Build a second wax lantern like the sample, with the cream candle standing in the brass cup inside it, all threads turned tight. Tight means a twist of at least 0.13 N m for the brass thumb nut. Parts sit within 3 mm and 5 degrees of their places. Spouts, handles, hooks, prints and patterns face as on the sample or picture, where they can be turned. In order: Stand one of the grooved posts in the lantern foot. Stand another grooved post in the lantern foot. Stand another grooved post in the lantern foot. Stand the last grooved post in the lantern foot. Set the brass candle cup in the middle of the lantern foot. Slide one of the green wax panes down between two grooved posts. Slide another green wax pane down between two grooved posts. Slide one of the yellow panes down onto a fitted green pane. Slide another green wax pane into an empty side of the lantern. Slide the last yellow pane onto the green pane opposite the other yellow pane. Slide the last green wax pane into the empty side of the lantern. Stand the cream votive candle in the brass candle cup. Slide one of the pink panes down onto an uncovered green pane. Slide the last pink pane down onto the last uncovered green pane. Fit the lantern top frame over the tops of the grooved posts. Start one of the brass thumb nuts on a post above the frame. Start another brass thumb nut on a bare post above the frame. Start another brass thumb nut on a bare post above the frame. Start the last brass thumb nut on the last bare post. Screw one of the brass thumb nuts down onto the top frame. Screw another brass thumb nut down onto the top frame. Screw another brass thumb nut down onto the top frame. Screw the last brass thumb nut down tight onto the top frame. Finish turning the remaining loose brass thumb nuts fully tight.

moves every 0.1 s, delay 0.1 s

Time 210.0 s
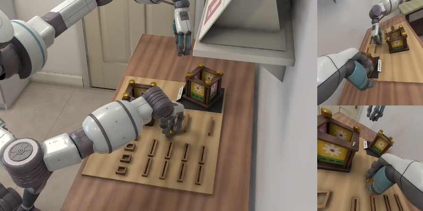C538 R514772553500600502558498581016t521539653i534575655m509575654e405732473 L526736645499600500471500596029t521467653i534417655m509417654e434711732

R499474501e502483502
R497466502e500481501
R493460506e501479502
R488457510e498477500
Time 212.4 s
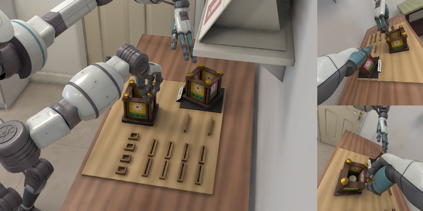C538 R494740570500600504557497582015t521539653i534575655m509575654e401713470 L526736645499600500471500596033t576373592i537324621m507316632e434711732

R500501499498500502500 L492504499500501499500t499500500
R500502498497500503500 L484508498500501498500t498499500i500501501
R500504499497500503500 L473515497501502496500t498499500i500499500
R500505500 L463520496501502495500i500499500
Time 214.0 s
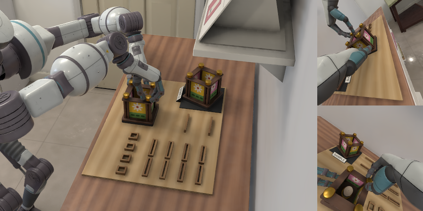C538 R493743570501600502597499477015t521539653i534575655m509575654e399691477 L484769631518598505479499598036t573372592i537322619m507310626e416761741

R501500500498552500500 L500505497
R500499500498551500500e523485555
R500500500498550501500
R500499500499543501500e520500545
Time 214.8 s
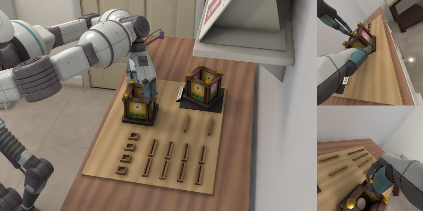C538 R493743570502600499517499402017t520537654i534575655m509575655e414683511 L484771630518598504479500598036t573372592i537322619m507310626e417761741

R499500500t501500500i500502500m500501500
Rt500500499i500502500m500502500
Rt500498499i500503500m500504500
Rt500495499i500507500m500506500
R500500500t501496500i500506500m500505500
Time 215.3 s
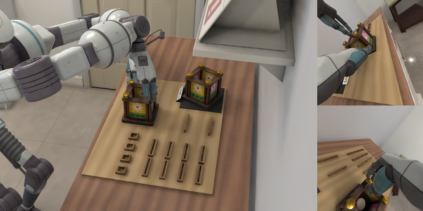C538 R493743570502600498517498402021t521535653i534577655m509577654e414683511 L484771629518598504479500598036t573372592i537322619m507310626e417761741

Rt501499500i500503500
hold
hold
R500501500500488500500e494495490 L500504498
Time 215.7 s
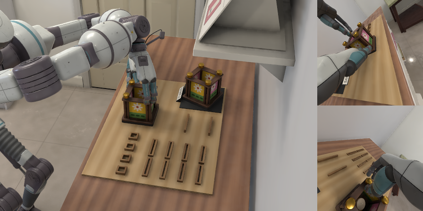C538 R493743570502600498517498402029t521533653i534583655m509582654e414683511 L484771629518598504479500598036t573372592i537322619m507310626e417761741

R500502499500474500500 L501508496499501501500
R500501498500461500500 L500509495
R500500498501453500500e479502452 L500509496
R500500499501449500500 L500509497
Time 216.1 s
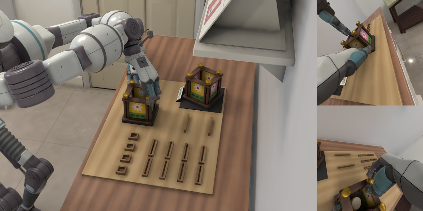C538 R493744570501600499557498418029t521533653i534583655m509582654e410682503 L485774628517599503480500598036t573372592i537322619m507310626e416761741

R500499499501448500500e477515447 L500508499i501499498
R500500499502448500500 L500508499
R500500498502449500500e481529454 L500509498i501500499
R501501498502453500500e482523463 L500510498
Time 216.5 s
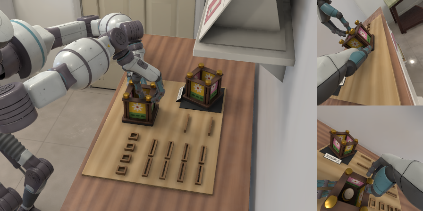C538 R493743570501600500598499480029t521533653i534583655m509582654e402687482 L485777628518598501480503598037t573372592i537322618m506309624e415764741

R502500499502456500500 L500511498i502501501m501502502
R502500499502460500500e494529479 L500510498
R502502498502465500500 Lm501503503
R502501498502475500500 Li503502503m502504504
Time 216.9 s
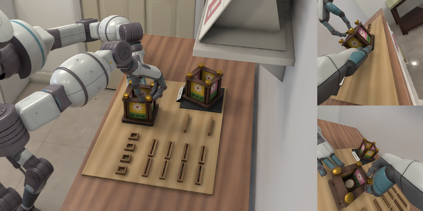C538 R493743570500600501591499541029t521533653i534583655m509582654e397698470 L485778628518598498479506598037t573372592i536321617m505308623e413768740

R502501499502488500500 Lm502504505
Li504502503
Li504503503m502504505
Li504503504m502505506
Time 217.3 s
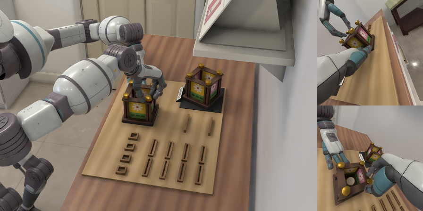C538 R493743570500600502583498555029t521533653i534583655m509582654e397704468 L485779628518598497480507598037t573372592i536322618m506309624e412769740

hold
Li504503504
R502502498 Li504502503m502505506
Li505503503
hold
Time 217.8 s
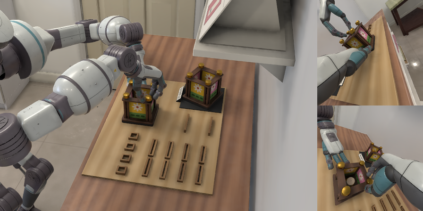C538 R493744570500600503584499555029t521533653i534583655m509582654e397705468 L485778628518598496479507598037t573372592i537322619m506309624e412769740

Li505504504m502506506
Li505503502
L500508498508501501500i505503503
R504501501499500500500 Lm501505506
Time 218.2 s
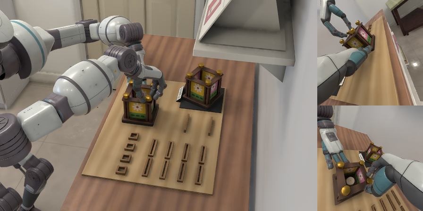C538 R494744570500600503584499555029t521533653i534583655m509582654e397705468 L485778627518598496479508598036t573372592i537323619m507310625e412769740

R506501504 Lm501506507
R504501510e506494509
R502501514t500501500
R506501516t501504500
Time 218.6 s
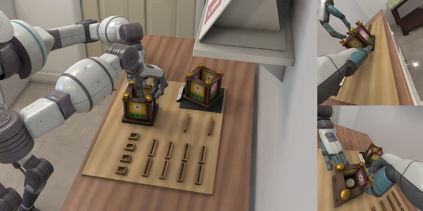C538 R495744572500600502584499555033t520529653i534583655m509582654e399704470 L485778627519598496479508598036t573372592i537323619m507310625e412769740

R512501514t501506500
R517501507t501508499 Lm500506506
R520501499500500500500t498508499
R519501490t496507499 Lm500506507
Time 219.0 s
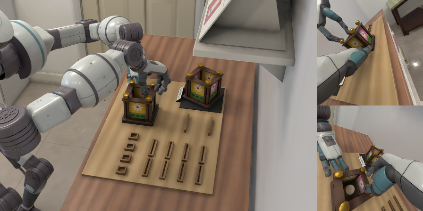C538 R499744578500600502584499555029t526533654i534583655m509582654e403703475 L485778627519598496479508597036t573372592i537322619m507310625e412769740

R514501484t494503499e499502498
R506501481t493499500e495500493
R498501480t495495500 Lm500507508
R490501484t496493501
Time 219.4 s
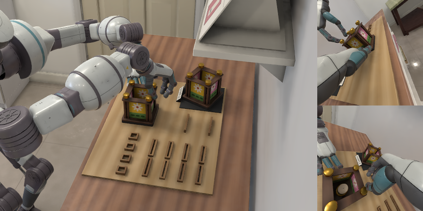C538 R503744572500600501584500555021t521541652i534583655m509582654e403704476 L485778627519598496480508598036t573372592i538323619m507310625e412769740

R485502490t499492501
R484500499t501492501
R485500507t503493501
R490501514t505495501
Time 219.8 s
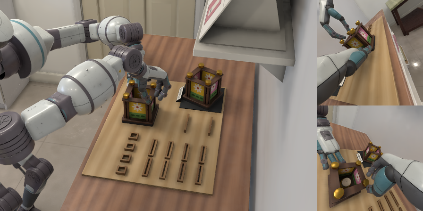C538 R497744569500600502584499555029t516533652i534583655m509582654e399705470 L485778627519598496480508598035t573372592i537323620m507310626e412769740

R496501517t506498501
R505501516t505501501e508494512
R512501514t504504500
R517501507t502506500
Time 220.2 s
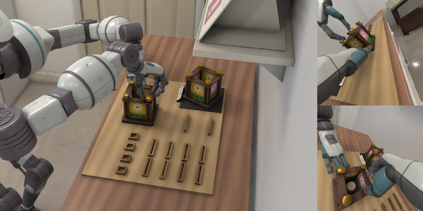C538 R496744576500600501584499555036t522526654i534583655m509582654e401703473 L485778627519598496479508598036t573372592i537323620m506310626e412769740

R519501500t500509499
R518501491t497509499
R514501484t494506499 Lm500507507
R508501478500500500500t492501499 Lm500507507
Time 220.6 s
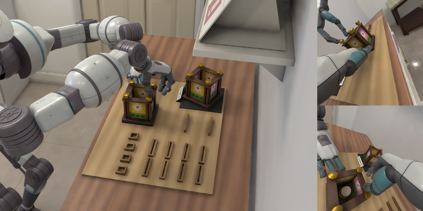C538 R502744576500600501584500555024t528538653i534583655m509582654e404704477 L485778627519598496479508598036t573372592i538322619m506310625e412769740

R502502475t493497500e492503488
R492502479t495494501e486499483
R482500488t498495501 Li505503503m500507507
R478501499t501497500 L499508499
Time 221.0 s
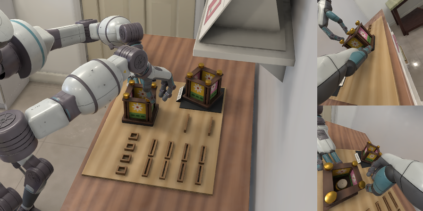C538 R501744568500600502584499555026t519536653i534583655m509582654e401705472 L485778627519598496480508598036t573372592i537323619m506310625e412769740

R480500508t502498500
R487501508500500500500 Lm500507508
R494501506 Lm500508508
Lm500507508
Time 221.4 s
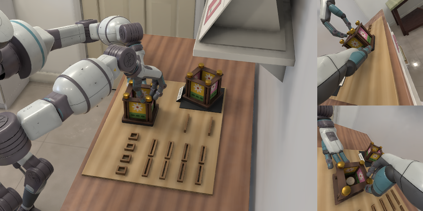C538 R493744570501600501584499555029t521533653i534583655m509582654e397704468 L485778627519598496479508598036t573372592i537323619m506310625e412769740

hold
Li506502503
hold
R502500499
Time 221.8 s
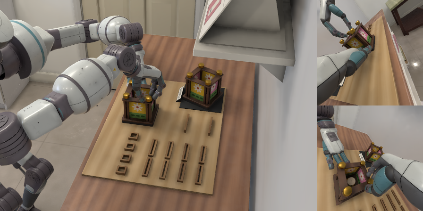C538 R493744571500600502584499555029t521533653i534583655m509582654e397704469 L485778627519598496479508598036t573372592i537323620m506310625e412769740

R506500499501500500500 Li506502502
R509501500 Li506503503
R506501507
R503501513t500501500 Li506502501
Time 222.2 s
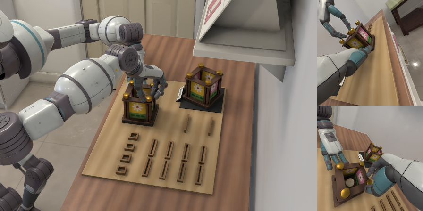C538 R495744571500600502584499555031t521531653i534583655m509582654e398704469 L485778627519598496479508598036t573372592i537323620m506310626e412769740

R506501516t501504500e508494512 Lm500507508
R512502514500499500500t501506499
R517502508t500508499 Li506502502
R521502500t498509499 Lm501507508
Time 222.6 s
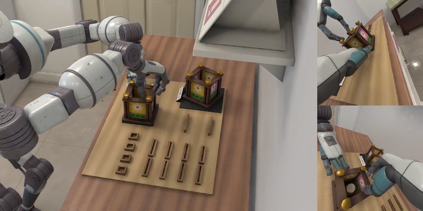C538 R497743577500600502583499555033t524529654i534583655m509582654e402703474 L485778627519598496479508597036t573372592i537322619m506310625e412770740

R522501491t496507499 Li506503503m501507508
R519501484t494503499 Lm500508508
R509501479t496500499 Li505503504
R498501478t499497500e489499486 Lm500507507
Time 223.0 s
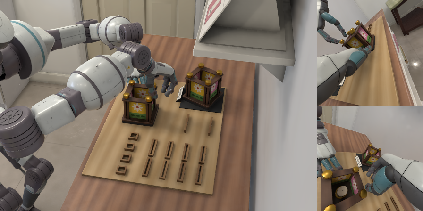C538 R505744574500600502583499555024t521538653i534583655m509582654e405705477 L485778627519598496479508598036t573372592i538323619m507310625e412769740

R487501482t501496501e486497483 Lm500508508
R480500488 Li505502502
R478502499
R480501507 Li505501501
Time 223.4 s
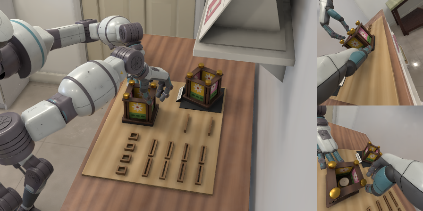C538 R498744567501600502583498555028t521534653i534583655m509582654e399705470 L485778627519598496479508598035t573372592i538323620m506311626e412769740

R487501509 Li506502501
R494501506501500500500 Li505501501
Li505502502
Li505503502
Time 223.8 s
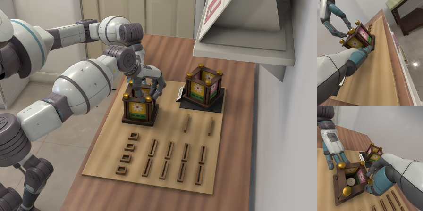C538 R493744571501600503583498555028t521534653i534583655m509582654e397705468 L485778627519598496479508598036t573372592i538322619m506310625e412769740

Li505502502m500508509
Li505503502
R501501500t500503500i500497500m500498500
R500501501499501500500t500506500i500494500m500495500
R500501502i500494500 Li505502502
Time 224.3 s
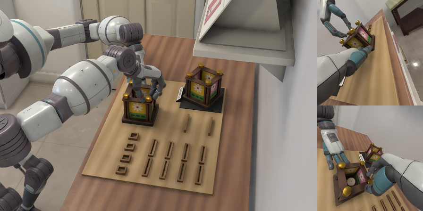C538 R493744571501600503583498555027t521534653i534582655m509582654e397705468 L485778627519598496479508598036t573372592i538323619m506310625e412769740

R500501502t500505500i500493500m500495500 Li505501502
Rt500500499i500493500m500501500
Ri500493500m500501500 Li505502503
R501501500500502500500t501500500i499493500
